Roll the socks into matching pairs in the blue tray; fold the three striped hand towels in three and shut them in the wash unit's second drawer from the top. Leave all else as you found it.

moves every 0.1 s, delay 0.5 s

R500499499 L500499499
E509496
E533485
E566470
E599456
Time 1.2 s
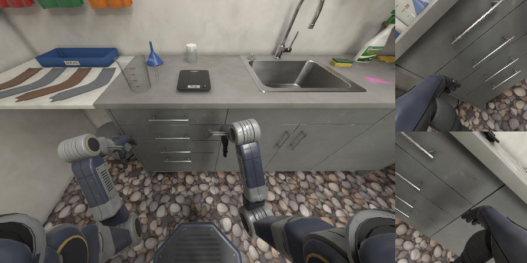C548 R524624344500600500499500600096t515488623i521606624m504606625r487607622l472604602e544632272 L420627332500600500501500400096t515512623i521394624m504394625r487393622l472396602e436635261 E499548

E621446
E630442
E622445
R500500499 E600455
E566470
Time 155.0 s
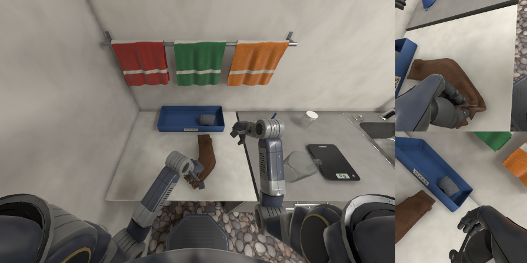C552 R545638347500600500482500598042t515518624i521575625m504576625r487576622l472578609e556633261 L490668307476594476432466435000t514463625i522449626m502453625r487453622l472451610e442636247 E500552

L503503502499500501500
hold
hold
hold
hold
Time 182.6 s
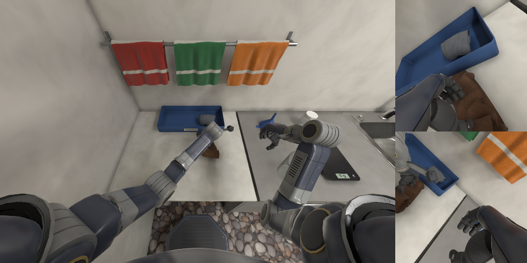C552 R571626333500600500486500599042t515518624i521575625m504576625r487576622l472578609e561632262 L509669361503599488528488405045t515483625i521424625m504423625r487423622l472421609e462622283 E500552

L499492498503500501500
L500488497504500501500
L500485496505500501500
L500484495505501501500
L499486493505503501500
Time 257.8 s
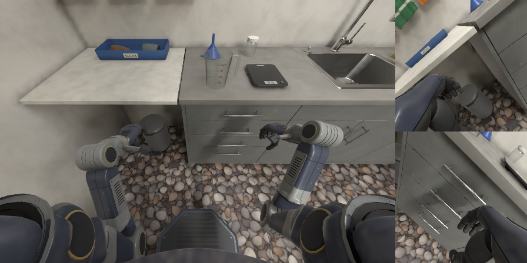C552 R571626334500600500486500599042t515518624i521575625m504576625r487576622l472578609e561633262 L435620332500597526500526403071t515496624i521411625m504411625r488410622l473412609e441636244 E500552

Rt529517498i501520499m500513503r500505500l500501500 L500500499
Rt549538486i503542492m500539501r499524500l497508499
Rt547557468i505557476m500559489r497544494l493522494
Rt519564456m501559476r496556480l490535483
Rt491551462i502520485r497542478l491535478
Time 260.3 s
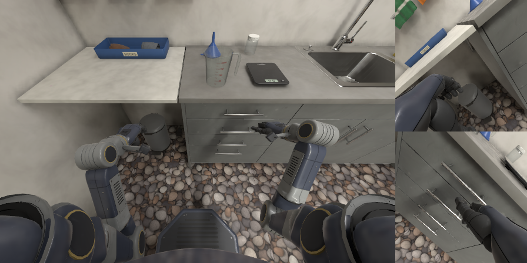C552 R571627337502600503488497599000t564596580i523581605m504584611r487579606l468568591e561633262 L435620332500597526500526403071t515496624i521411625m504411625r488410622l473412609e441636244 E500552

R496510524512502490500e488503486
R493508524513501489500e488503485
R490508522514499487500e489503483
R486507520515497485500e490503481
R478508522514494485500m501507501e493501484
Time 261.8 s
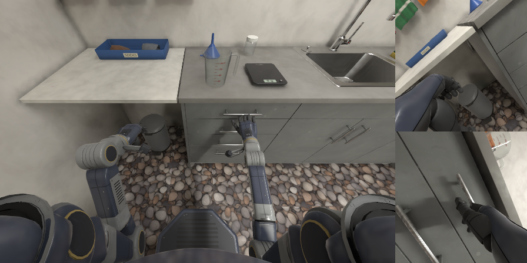C552 R557641368530564571478432570000t564596580i523581605m502578611r487578606l468568591e546635239 L435620333500596526500526404071t515496624i521411625m504411625r488410622l473412609e440636247 E500552

R496513486506497510500
R497511488506497508500
R497509489505497507500
R498507489504498506500
R498504491503499504500
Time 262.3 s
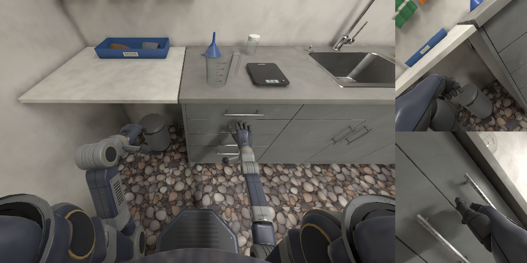C552 R552652366512558581490420559000t564596580i524580605m506589611r487578606l468568591e546635234 L435620332500597526500526403071t515496624i521411625m504411625r488410622l473412609e441636244 E500552

R499502495
R500501498500500501500
hold
hold
hold
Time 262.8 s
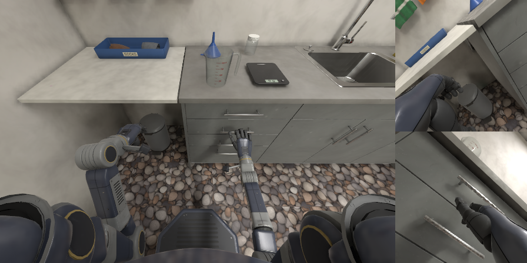C552 R550657360501550586499414550000t564596580i524580605m505584611r487578606l468568591e546634229 L435620332500597526500526403071t515496624i521411625m504411625r488410622l473412609e441636244 E500552

Rl499496502
Rl501496502
Rl503496502
Rl503499502
Rl502500502
Rl500501502
Rl500502502
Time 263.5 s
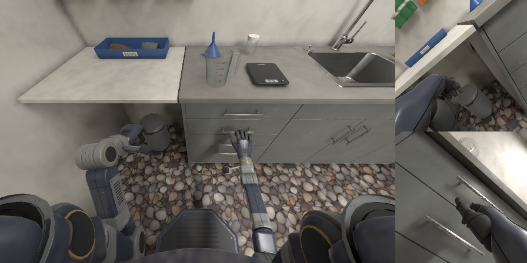C552 R550658359500550586500414550000t564596580i524580605m505584611r487578606l468566592e546634229 L435620332500597526500526403071t515496624i521411625m504411625r488410622l473412609e441636244 E500552

Rl500502502
Rl500502502
Rl500502502
Rl500502502
Rl500502502
R500499500l500502502
R500500506l499503502
R501501514501500500500l499503502
R501502520l500503502
R501503523l500503502
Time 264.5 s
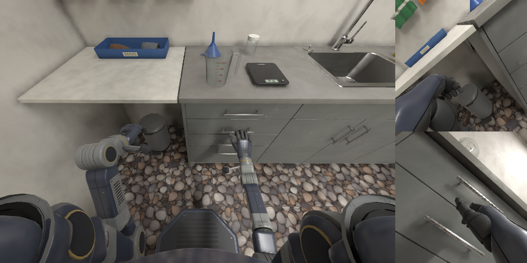C552 R550658360500550586500414550000t564596580i524580605m505584611r487578606l471569599e546634229 L435620332500597526500526403071t515496624i521411625m504411625r488410622l473412609e441636244 E500552

R501505522l500503501
R501507519l500504501
R500509515
R500510512l500503501
R500511506l499503501
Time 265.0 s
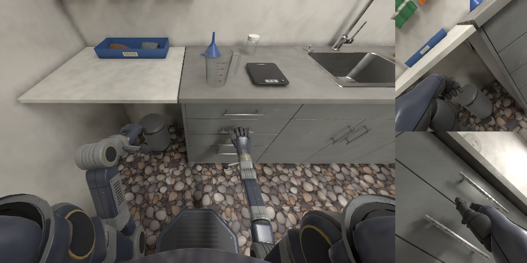C552 R550658366500550587500413550000t564596580i524580605m505584611r487578606l470573602e546635234 L435620332500597526500526403071t515496624i521411625m504411625r488410622l473412609e441636244 E500552

R500512501
R500512499l499503501
R500511499l500503501
R500509500l500503501
R500506500l500503501
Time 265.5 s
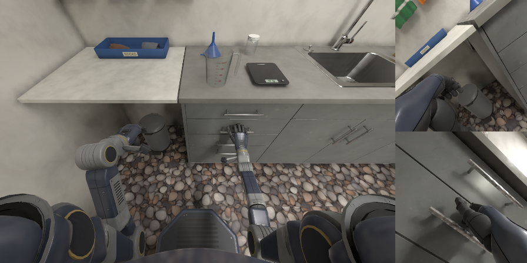C552 R550664376500550587500413550000t564596580i524580605m505584611r487578606l470579604e547636247 L435620332500597526500526403071t515496624i521411625m504411625r488410622l473412609e441636244 E500552

R500504499l500503501
Rl500503501
Rl499502500
Rl499502500
Rl499502500
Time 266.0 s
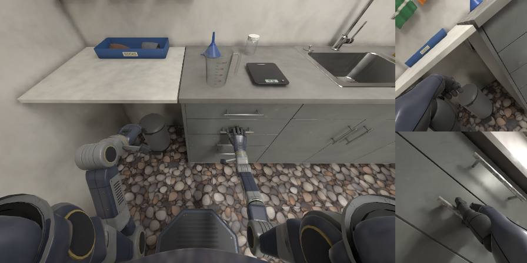C552 R550669376500549587500413549000t564596580i524580605m505584611r487578606l469585605e548636249 L435620332500597526500526403071t515496624i521411625m504411625r488410622l473412609e441636244 E500552

R500500498l499500501
R500500495l500499501
R500500493l500499501
R500500491l501499501
R500500489l501499501
R500500486501500501500l501500501
R500499484l501501500
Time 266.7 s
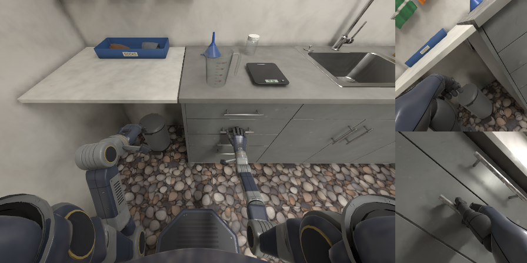C552 R550670375500550587500413550000t564596580i524580605m505584611r487578606l468593605e548636249 L435620332500597526500526403071t515496624i521411625m504411625r488410622l473412609e441636244 E500552

R500499484r500498499l500502500
R500499485l499504499
R501499486l498505498
R501499488l496509495
R501499490l496508495
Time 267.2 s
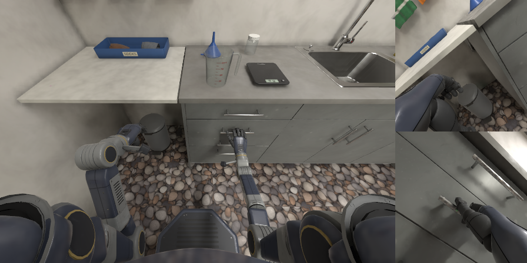C552 R550670372500551586500414551000t564596580i524582606m505584611r487580606l469596605e547636245 L435620332500597526500526403071t515496624i521411625m504411625r488410622l473412609e441636244 E500552

R501498491501500500500l497506496
R501498493l500502498
Rl502498501
hold
Rl502497502
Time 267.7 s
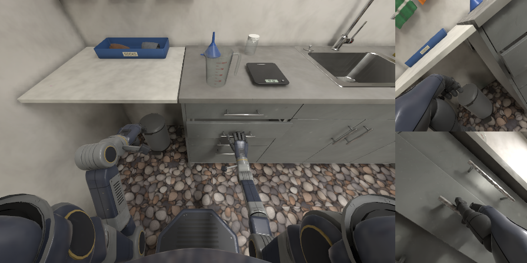C552 R550670366500550586500414550000t564596580i524581606m505584611r487579606l467604602e547636239 L435620332500597526500526403071t515496624i521411625m504411625r488410622l473412609e441636244 E500552

Rl501497502
R500498497
R500498494
R501499489
R501498484
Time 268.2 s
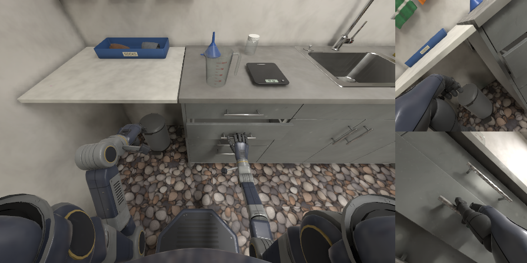C552 R550670364500550586500414550000t564596580i524581606m505584611r487579606l466608600e547635237 L435620332500597526500526403071t515496624i521411625m504411625r488410622l473412609e441636244 E500552

R501498480
R501499478
R501499477
R501498476
R501499476
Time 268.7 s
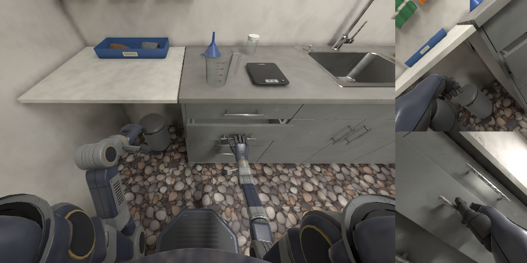C552 R550670361500550586500414550000t564596580i524581606m505584611r487579606l467605601e546635235 L435620332500597526500526403071t515496624i521411625m504411625r488410622l473412609e441636244 E500552

R501499476
R501498476
R501499476i499499499
R501499476
R501499476
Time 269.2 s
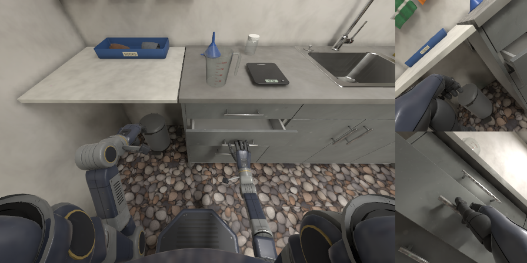C552 R550670350500550586500414550000t564596580i524581606m505584611r487579606l467605601e546633226 L435620332500597526500526403071t515496624i521411625m504411625r488410622l473412609e441636244 E500552

R501499476
R501499476
R501499476
R501499476
R502499476
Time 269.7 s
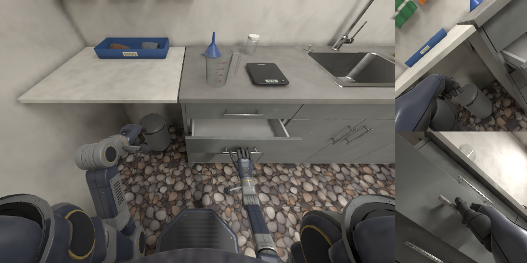C552 R550670337500550586500414550000t564596580i523581605m505584611r487579606l467605601e545629214 L435620332500597526500526403071t515496624i521411625m504411625r488410622l473412609e441636244 E500552

R502499476
R501499476r500499500
R501499478
R502499480r500499500
R502499484r500500499
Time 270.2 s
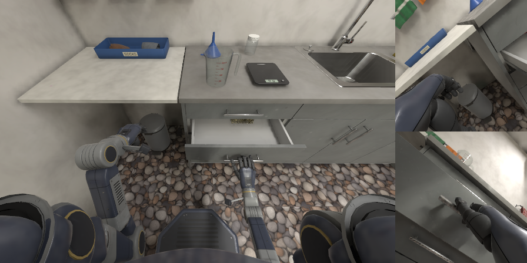C552 R550670326500550586500414550000t564596580i523581605m505584611r487579606l467605601e544626207 L435620332500597526500526403071t515496624i521411625m504411625r488410622l473412609e441636244 E500552

R501499488
Rr499500500
R501498497r500500501
Ri500499500r500500501
Rr500499500
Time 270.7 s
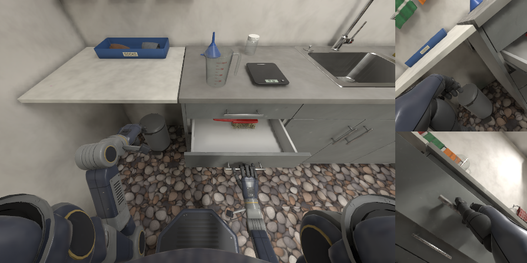C552 R550670316500550586500414550000t564596580i523581605m505584611r487579606l467605601e543621200 L435620332500597526500526403071t515496624i521411625m504411625r488410622l473412609e441636244 E500552

R501499497r500500499
R501499493
R501499489i500499499
R500498486
R500498486r500499500
R501499486
R501499487
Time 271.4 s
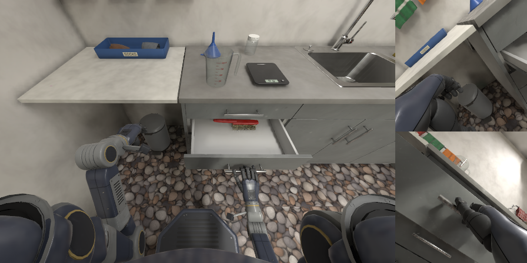C552 R550670314500550587500413550000t564596580i523581606m505584611r487579606l467605601e543620199 L435620332500597526500526403071t515496624i521411625m504411625r488410622l473412609e441636244 E500552

R501499487
R501499486
R501499486
R501499487
R501499491
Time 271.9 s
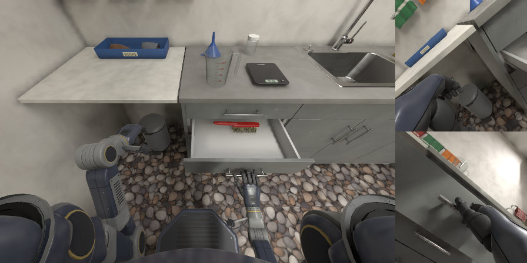C552 R550670308500550586500414550000t564596580i523581605m505584611r487579606l467605601e543617196 L435620332500597526500526403071t515496624i521411625m504411625r488410622l473412609e441636244 E500552

hold
hold
hold
R501499494
R501499490
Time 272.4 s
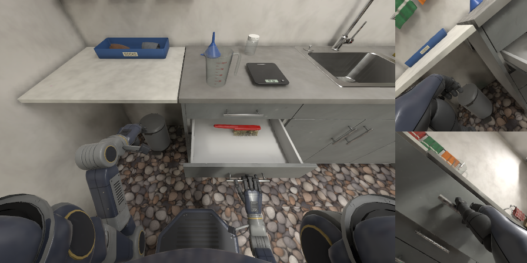C552 R550670302500550586500414550000t564596580i523581605m505584611r487579606l467605601e542614193 L435620332500597526500526403071t515496624i521411625m504411625r488410622l473412609e441636244 E500552

R501499487
R501499487
R501499487
R501499488
R501499492
hold
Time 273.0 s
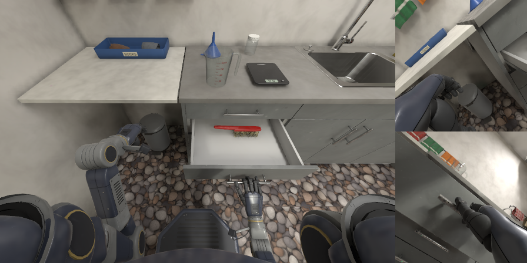C552 R550670299500550586500414550000t564596580i523581605m505584611r487579606l467605601e542612191 L435620332500597526500526403071t515496624i521411625m504411625r488410622l473412609e441636244 E500552

hold
hold
R500499494
R500499490
R501499487
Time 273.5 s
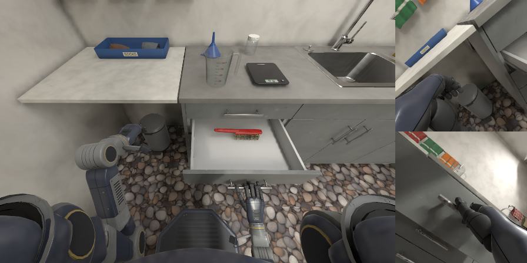C552 R550670294500550586500414550000t564596580i523581605m505584611r487579606l467605601e542611189 L435620332500597526500526403071t515496624i521411625m504411625r488410622l473412609e441636244 E500552

R501499487
R500499488
R500499489
R501499492
hold
hold
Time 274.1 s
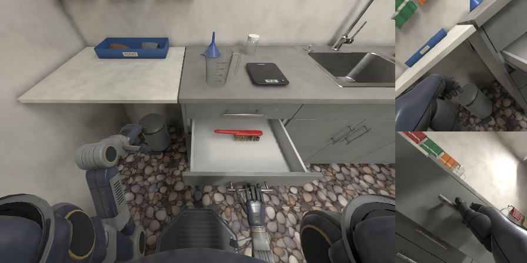C552 R550670292500550586500414550000t564596580i523581605m505584611r487579606l467605601e542609188 L435620332500597526500526403071t515496624i521411625m504411625r488410622l473412609e441636244 E500552

hold
R500499494
R500499490
R500499488i500498499
R501499487
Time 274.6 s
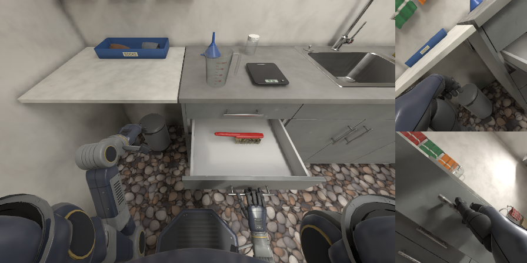C552 R551670288500550587500413550000t564596580i523581605m505584611r487579606l467605601e542608187 L435620332500597526500526403071t515496624i521411625m504411625r488410622l473412609e441636244 E500552

R501499487
R500499489r500500499
R500499493
hold
Ri500499500
hold
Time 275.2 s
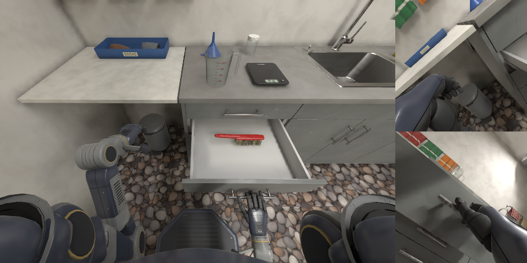C552 R550670284500550586500414550000t564596580i523581605m505584611r487579606l467605601e542606186 L435620332500597526500526403071t515496624i521411625m504411625r488410622l473412609e441636244 E500552

hold
R501496500
R501493501
R500488501
R500485500i500501500r500499500
R500483498
R500484496
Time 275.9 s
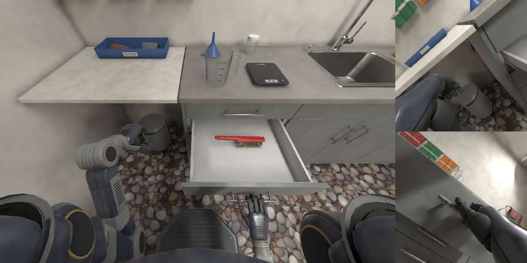C552 R550670281500550587500413550000t564596580i523580605m505584611r487579606l467605601e542605185 L435620332500597526500526403071t515496624i521411625m504411625r488410622l473412609e441636244 E500552

R500485495
R500487493
R500490490
R500493488
R501495489
